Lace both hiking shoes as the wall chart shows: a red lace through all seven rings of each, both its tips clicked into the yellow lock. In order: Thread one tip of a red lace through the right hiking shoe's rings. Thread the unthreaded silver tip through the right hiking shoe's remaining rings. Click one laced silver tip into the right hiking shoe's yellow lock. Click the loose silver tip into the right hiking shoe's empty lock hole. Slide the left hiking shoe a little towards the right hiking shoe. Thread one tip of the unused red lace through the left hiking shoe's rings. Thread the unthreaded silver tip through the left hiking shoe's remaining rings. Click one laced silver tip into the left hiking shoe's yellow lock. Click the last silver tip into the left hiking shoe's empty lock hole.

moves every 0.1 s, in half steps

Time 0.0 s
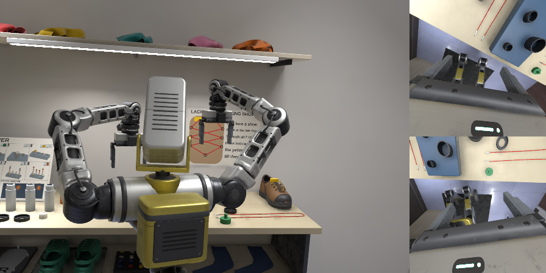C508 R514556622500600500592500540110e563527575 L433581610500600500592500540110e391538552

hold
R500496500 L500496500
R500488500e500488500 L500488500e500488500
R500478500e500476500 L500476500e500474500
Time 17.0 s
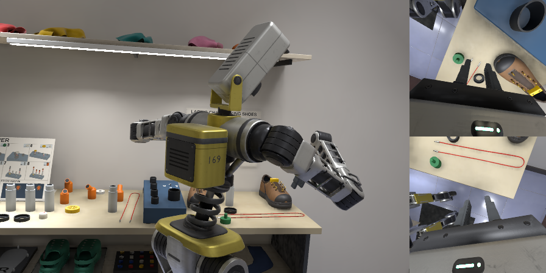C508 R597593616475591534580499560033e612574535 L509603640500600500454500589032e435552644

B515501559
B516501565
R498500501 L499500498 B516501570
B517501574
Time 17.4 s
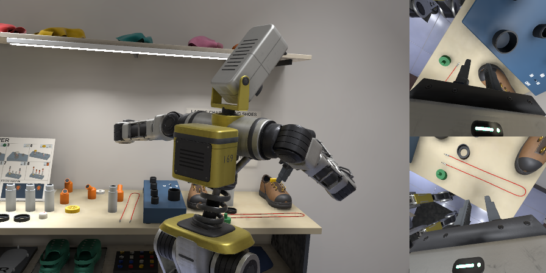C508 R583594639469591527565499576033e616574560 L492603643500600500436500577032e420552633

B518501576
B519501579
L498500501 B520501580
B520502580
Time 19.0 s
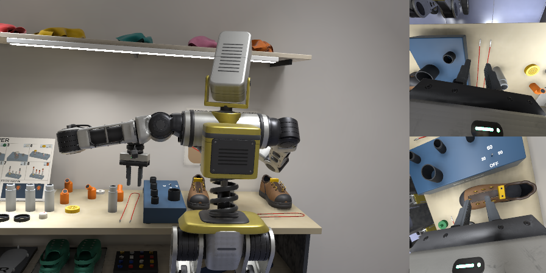C508 R502594685459591497492499600033e581574653 L435603623500600500400500509032e392552566

L501500502 B502500508
R503500500
hold
hold
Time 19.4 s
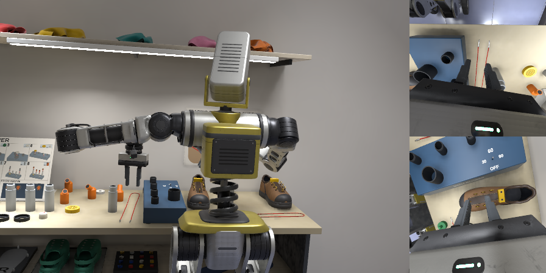C508 R501594685459591497491499600033e580574654 L434603623500600500400500507032e392551565

hold
R496530501498506501480 L499528498500488500500
R491556502498512501500 L496558498500476500500
R493542501 L497576500500482500500
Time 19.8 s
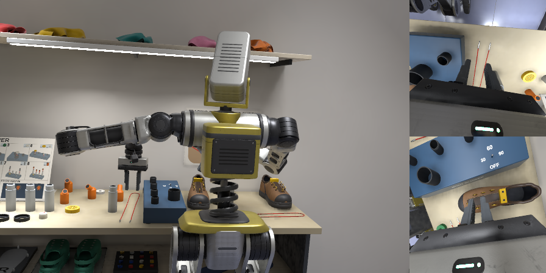C508 R500600685458591498495500600013e580577652 L434609623500600500400500498032e392554564

R497512500 L500584500
L500590500e520556489
L500588500
L502554499
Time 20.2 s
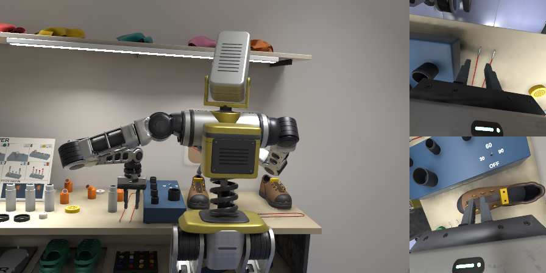C508 R500601685458591498496500600013e580578652 L434629623500600500400500496032e396565562

L500516500
hold
hold
hold
hold
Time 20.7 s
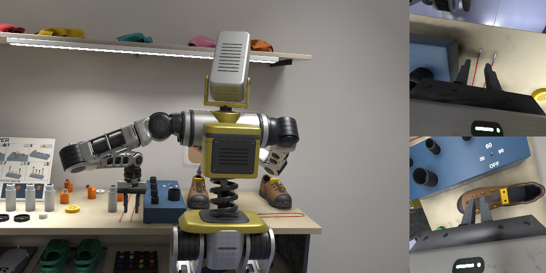C508 R500601685458591498496500600013e580578652 L434631623500600500400500496032e397566562

L500524500500496500485
L500544497500492500500
L499542498
L500530500
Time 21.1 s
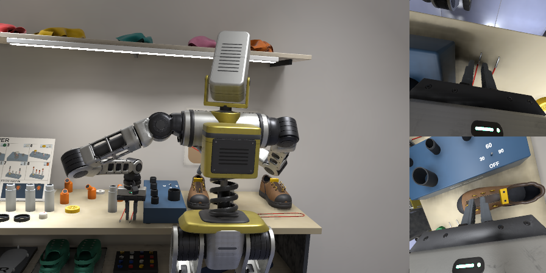C508 R500601685458591498496500600013e580578652 L434638622500600500400500492017e398569561

L500516500
L500504500
L500504500500500500483
hold
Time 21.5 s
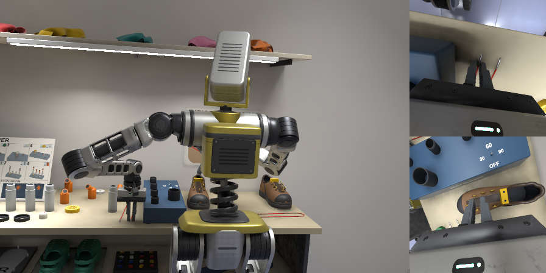C508 R500601685458591498496500600013e580578652 L434639622500600500400500492004e399570561

hold
hold
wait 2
R503504498501500502500 L498478501
R506506495504500502500 L498450501e487476503
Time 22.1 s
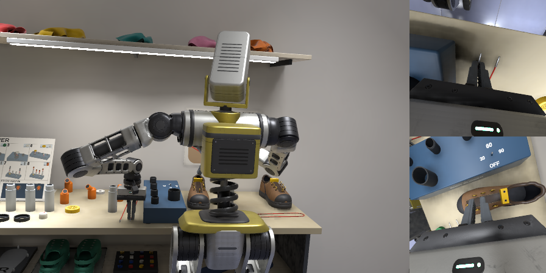C508 R500602685457590499496499600013e581578651 L434636623500600500400500492004e398569561

R509506493 L500436500e485468504
R511508491504500502500 L502436499
R509508493 L500440500
R508508494504500502500 L504444505499498498500
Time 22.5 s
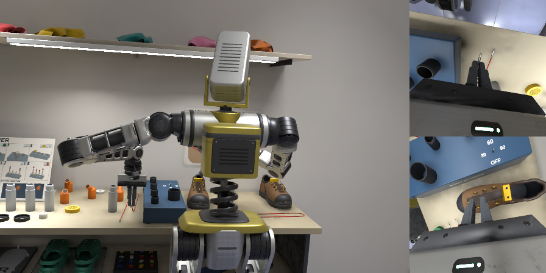C508 R502603683456590502496496600013e584580650 L434622623500600500400500492004e395561562

R508508494504500502500 L513458520498486497500
R508506491504500502500 L525472534498472497500
R508506491502500503500 L537486550496462495500
R509508493502500503500 L549496558495458494500e533570576
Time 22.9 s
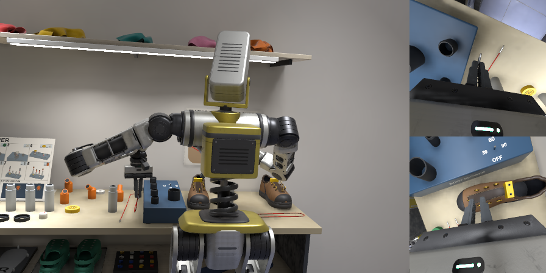C508 R504605681454589504496493600013e587582647 L440616631504600498405503470004e398571571

R509508495504500502500 L557498559498456494500e528546580
R508508494504500502500 L561496554499454493500e526530574
R508506491 L563494550499454493500e525520570
R509506493504500502500 L563488550499454493500e525512567
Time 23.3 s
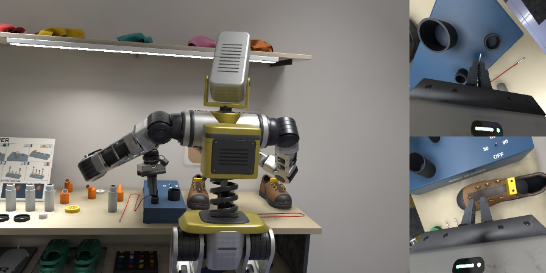C508 R506606680453588506496491600013e591584645 L452616642508600498418506442004e404579588

R509506493 L561480551501454492500e525502567
R509508493504500502500 L560476552501454492500e522496567
R508508494504500502500 L558478553501454492500e524492565
R508508494504500502500 L559484555501454492500e527492560
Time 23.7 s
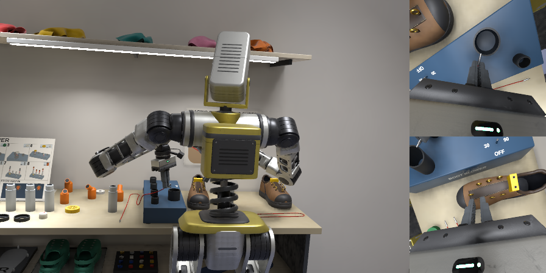C508 R508608678452587509496487599013e594586643 L467611655515599503447510416004e409579603

R507506492 L561498551502454493500e537506550
R507506492504498502500 L561510548505454493500
R505508493 L559512548505454493500
R505508493502500503500 L556510545505454493500
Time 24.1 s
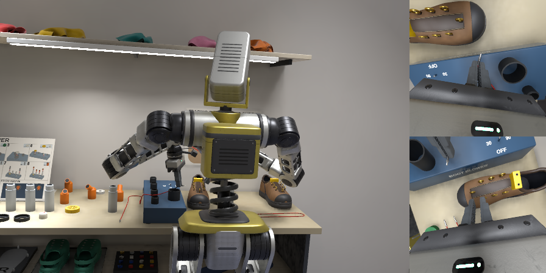C508 R509609677451586511496485599013e597587641 L480612666517598511481514403004e419582613

R503508495504500502500 L553510534505456493500
R501512494504500502500 L550512524505460493500
R487524493 L545516528503476498500
R476532496 L537520534
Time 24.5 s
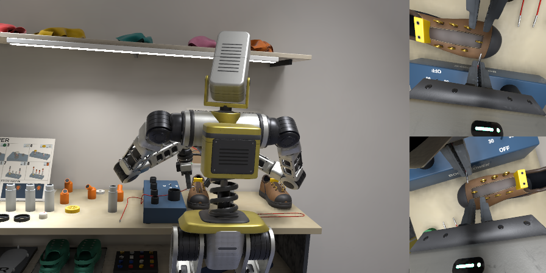C508 R508614675449585513496483598013e598588638 L491615673516597518504517402004e429586618

R480522498 L522512524
L505504506
hold
hold
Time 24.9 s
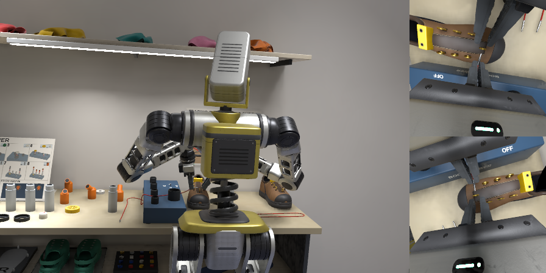C508 R506615675449585513496482598013e596590638 L492617675516597518504517402004e432586620

hold
R497508500 L503506500
R494516499 L503514500
R493520501 L504516499
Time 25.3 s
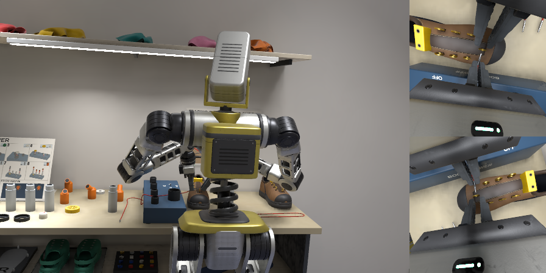C508 R505618675449585513496483598013e595590638 L493619675516597518504517402004e432587620

R493518501 L504514499
R496512498 L502510499
L502504499
L510498500
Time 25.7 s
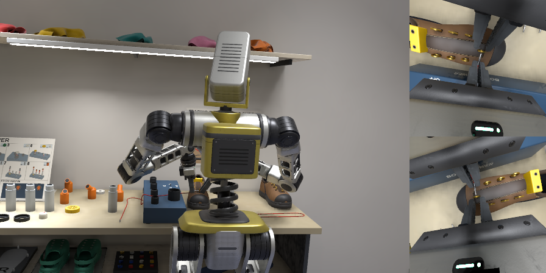C508 R505620675450585513496483598013e595591637 L494620675516597518504517402004e433587619

L518496501
L523496500
L523496500
hold
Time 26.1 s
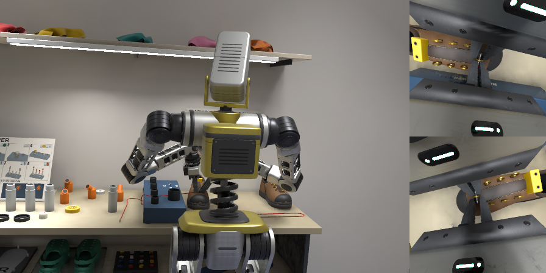C508 R505620675449585513496483598013e595591637 L498619675516597518504517402004e436587621

L503498500
hold
R500500500500502500488
L500500500
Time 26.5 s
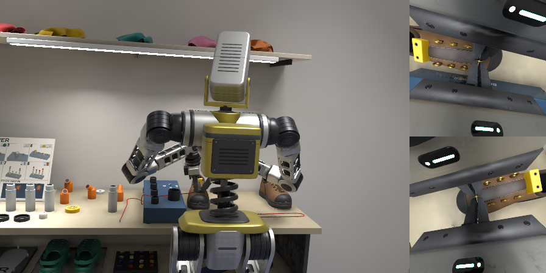C508 R505620675450585513497483598004e595591637 L498619675516597518504517402004e436587621

R500500500500500500500
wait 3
L500500500500500500510
L500500500500500500509
hold
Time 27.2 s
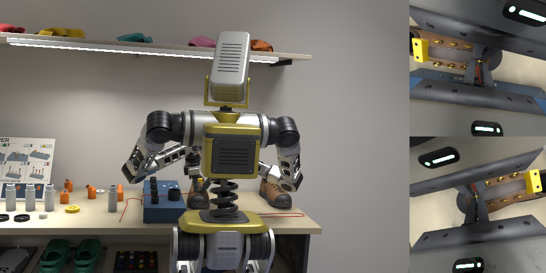C508 R505620675450585513497483598004e595591637 L498619675516597518504517402014e436587621

hold
R506500501 L500496500
R517498499 L500490500
R526496500 L500484500
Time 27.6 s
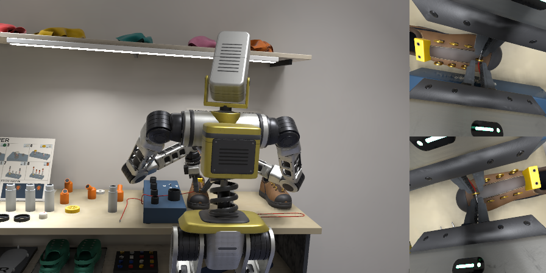C508 R507619675450585513497482598004e596591636 L498618675516597518504517402013e436587622

R527494499 L500484500
R526494500 L501484502
R527496502 L503482500
R521492501499498508500 L516486500501502492500
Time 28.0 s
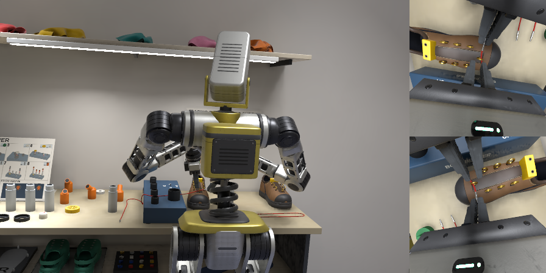C508 R513618675449585513496483598004e602590635 L499614675517597518504518402013e437586623

R507486502499496521500 L532494502501504476500
R500484503500496526500 L540502502500504474500
R500488503499496518500 L534508501501504482500
R500494503500498510500 L524506501500502490500
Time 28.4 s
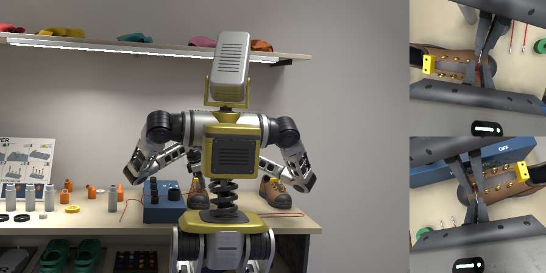C508 R513615676436576511496483598004e607590631 L507615675533593518504517402013e438589621

R500498503 L510504500499500496500
L503500500
hold
L498500501500500500487
hold
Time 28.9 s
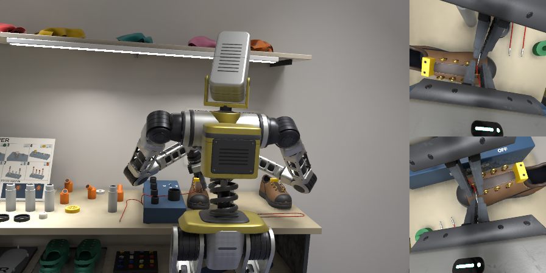C508 R513615676436576511496482598004e607590631 L507615675534593517504517402013e438589621

hold
hold
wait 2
R500500500500500500510
R500500500500500500509
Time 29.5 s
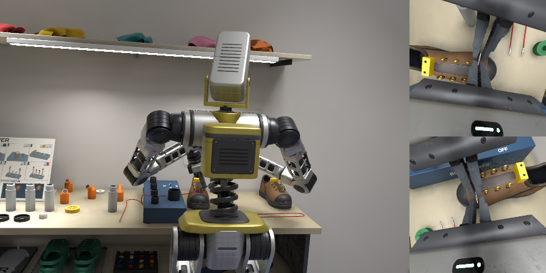C508 R513615676436576511496482598014e607590631 L507615675534593517504517402004e438589621

hold
hold
R498502504 L493498503501498507500
R494504515 L479496512501496520500
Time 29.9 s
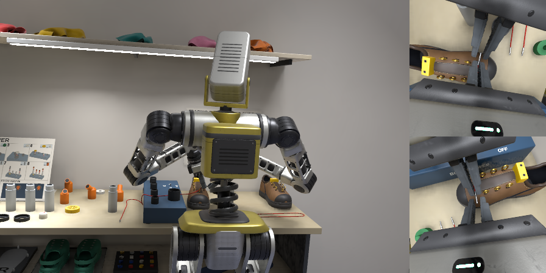C508 R513615676436576511496482598013e607590631 L507615676532593518504517402004e438589621

R491504520 L469496519499496531500
R490504523 L466496522499494534500
R492506522 L469496519499494531500
R492510519 L474498516498496527500
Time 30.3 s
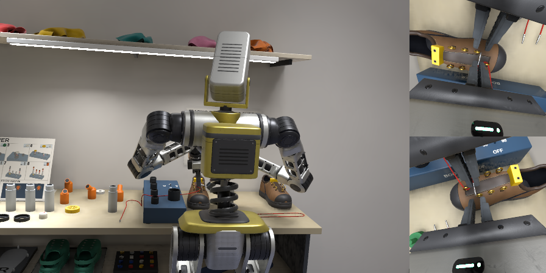C508 R511617681436576511496482598013e604590633 L500614680508598518504517402004e441583628

R492514512 L484506512499496518500
R492520506 L498516507502498509500
R496518501 L506516501
hold
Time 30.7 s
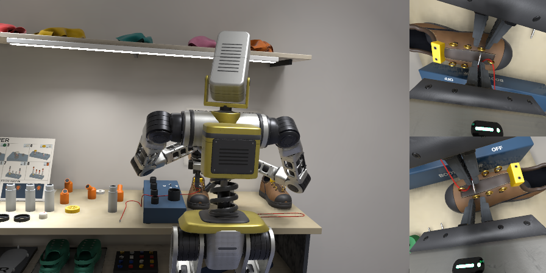C508 R510620682436576511496482598013e602591634 L498616681499598518504518402004e443582630

R498502501 L504508502
L512510503
R500500500 L521510501
L524508501
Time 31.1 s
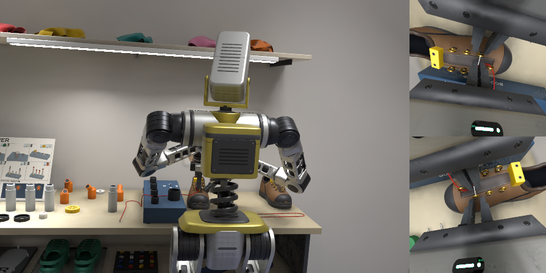C508 R509620683436576511496482598013e601591634 L501618682499598518504518402004e446582630

L518506503
hold
L503500500
R500500500498500501487
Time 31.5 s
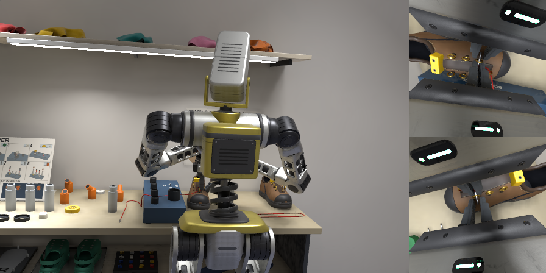C508 R509620682436576511496482598013e602591634 L503618682499598518504518402004e448582631

hold
R500500500500500500500
hold
hold
hold
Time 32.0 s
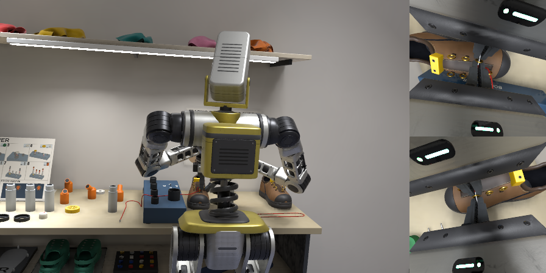C508 R510620682435575511496483598004e602591633 L504618682499598518504518402004e448582631

L500502500500500500510
L500502500500500500509
hold
hold
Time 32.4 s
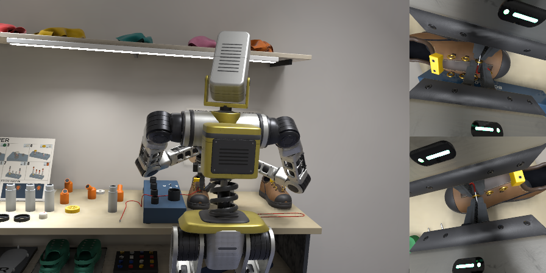C508 R509620682435575511496483598004e602591633 L504618682499598518504518402013e448582631

R506502501 L500496500
R515506503 L497490500
R522508503 L498484501
R525510503 L501482502
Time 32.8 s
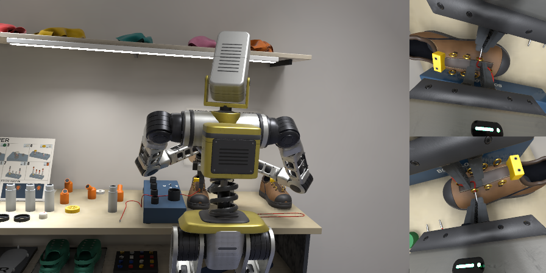C508 R513622683435575511496483598004e604591632 L503616682499598518504518402013e447582631

R525510503 L504482499
R525510503 L504482499
R518498501499500493500 L508486501499500493500
R509482498501502479500 L520494502499504480500
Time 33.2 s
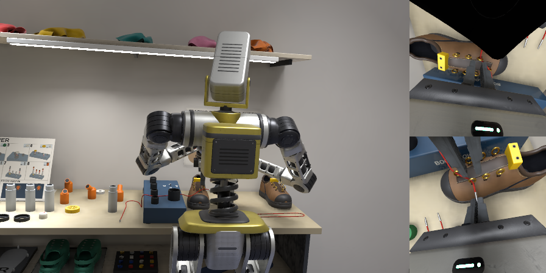C508 R518622683439578511496483598004e607590631 L505612682504598518504517402013e448581632

R503470498501506469500 L524502501500506472500
R503466498502506468500 L524504501501506466500
R504472499502504473500 L524506501500504472500
R502482499500504484500 L524508501500502484500
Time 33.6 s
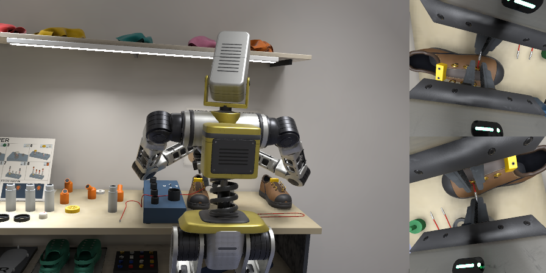C508 R518615683457589515496482598004e602585639 L511613682525595518504517402013e445585628

R502492499499502493500 L518508501499500493500
L509504498500500497500
R500500500
hold
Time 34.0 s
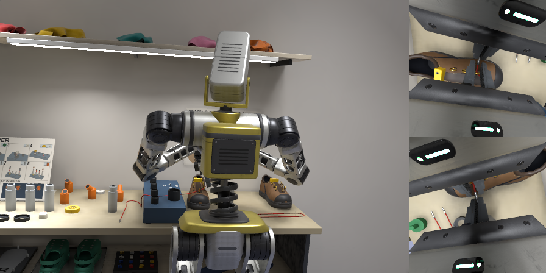C508 R519615683459590515496482598004e602584640 L512614682527595518504517402013e446586628

R500500500 L500500500500500500487
hold
L500500500
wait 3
R500500500500500500510
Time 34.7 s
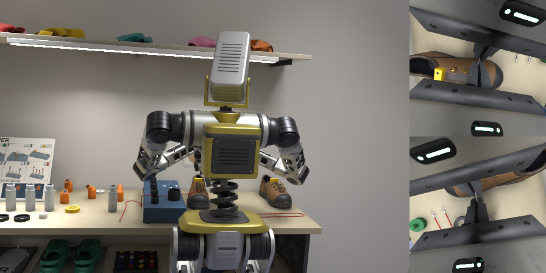C508 R519615683459590514496483598004e601584640 L512614682527595518504517402004e446586628

R500500500500500500509
hold
hold
R490492503501502492500 L484492502501502492500
